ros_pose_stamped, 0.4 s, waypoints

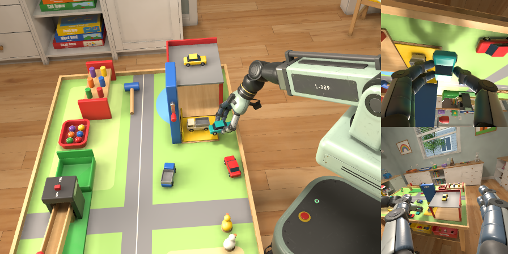R 609 -238 1045, 50 86 -12, 85 -52 -13, 126, tips 0 -75 146, 12 74 147, -12 74 147. L 515 199 707, 31 38 -87, -77 64 0, 33, tips 0 25 145, 12 -26 146, -12 -24 146. Camera -73 957 1681, 49 -50 -71, -74 -67 -4
right_pose: {position: {x: 0.6086, y: -0.2381, z: 1.0454}, orientation: {x: -0.674, y: -0.327, z: -0.551, w: 0.367}}
right_gripper: {position: 0.1261}
right_thumb: {thumb_x: 0.0000, thumb_y: -0.0749, thumb_z: 0.1456}
right_index: {index_x: 0.0115, index_y: 0.0736, index_z: 0.1467}
right_middle: {middle_x: -0.0115, middle_y: 0.0736, middle_z: 0.1467}
left_pose: {position: {x: 0.5153, y: 0.1988, z: 0.7067}, orientation: {x: -0.412, y: 0.876, z: 0.108, w: 0.225}}
left_gripper: {position: 0.0331}
left_thumb: {thumb_x: 0.0000, thumb_y: 0.0252, thumb_z: 0.1445}
left_index: {index_x: 0.0115, index_y: -0.0260, index_z: 0.1462}
left_middle: {middle_x: -0.0115, middle_y: -0.0242, middle_z: 0.1458}

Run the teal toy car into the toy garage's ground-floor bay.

left_pose: {position: {x: 0.5414, y: 0.0425, z: 0.7156}, orientation: {x: -0.399, y: 0.881, z: 0.093, w: 0.237}}
left_gripper: {position: 0.0186}
left_thumb: {thumb_x: 0.0000, thumb_y: 0.0077, thumb_z: 0.1387}
left_index: {index_x: 0.0115, index_y: -0.0103, index_z: 0.1419}
left_middle: {middle_x: -0.0115, middle_y: -0.0117, middle_z: 0.1418}
